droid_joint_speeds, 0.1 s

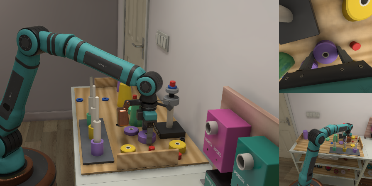R joints 4 19 87 0 74 146, 841 -50 849, 0 0 -100, 50 -86 0, 72. Base. Camera 1163 -1150 1436, -29 90 -33, 95 32 4

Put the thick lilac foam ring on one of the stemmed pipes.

[0.00, 0.00, 0.00, 0.00, 0.00, 0.00, 0.38, 0.000, 0.000, 0.00]
